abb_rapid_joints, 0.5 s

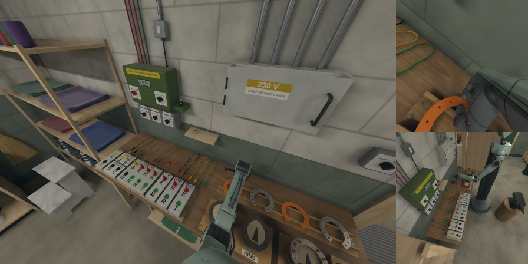R joints 92 28 77 0 -77 -3, 80 -644 18, -2 17 -99, 2 -99 -17, 7, tips 23 36 130, 24 70 130, 8 54 76, -14 52 67. Torso joints 646. Base. Head -62 38. Camera 70 -76 839, 37 -70 -62, -88 -47 0
MoveAbsJ [91.7,27.7,76.7,0.5,-77.2,-3.3], vmax, fine, tool0;
g_MoveTo 6.7;
Set_thumb [22.9,36.1,129.5];
Set_index [24.3,70.3,130.0];
Set_middle [7.9,53.6,76.1];
Set_ring [-13.7,52.2,67.0];
Set_torso [645.7];
Set_base [0.0,0.0,0.0];
Set_head [-62.0,38.0];

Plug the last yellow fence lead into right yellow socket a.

MoveAbsJ [91.7,27.6,76.7,0.4,-77.1,-3.3], vmax, fine, tool0;
g_MoveTo 16.8;
Set_thumb [22.8,29.7,129.3];
Set_index [23.3,79.5,129.9];
Set_middle [7.9,52.6,82.1];
Set_ring [-13.7,50.2,72.0];
Set_base [0.1,0.0,0.0];
